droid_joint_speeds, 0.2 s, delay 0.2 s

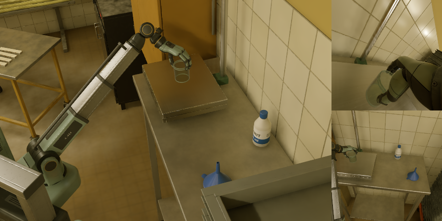R joints 25 124 178 178 -43 -91 47, 644 -428 168, 2 -25 -97, 6 -96 26, 70, tips 15 5 125, 21 89 125, 4 91 125, -13 86 122. Torso joints 677. Camera -800 -1262 1302, 64 42 -65, 50 -87 -7

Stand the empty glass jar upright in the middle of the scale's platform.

[0.00, -0.02, -0.007, -0.006, 0.00, 0.02, 0.02, 0.43, 0.000, 0.000, 0.000, 0.000, 0.000, 0.000, 0.000, 0.000, 0.000, 0.000, 0.000, 0.000, 0.000]
